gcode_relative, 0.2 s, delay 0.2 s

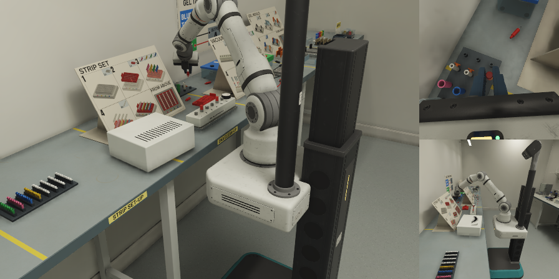R 687 -398 961, 35 -55 -76, -86 -50 -3, 12. Base. Camera -444 1002 1463, 53 -73 -43, -82 -58 -2

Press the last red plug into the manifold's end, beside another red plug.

G91 G1 X-51.8 Y28.0 Z1.7 A-0.7 B0.8 C-3.6 S0.3
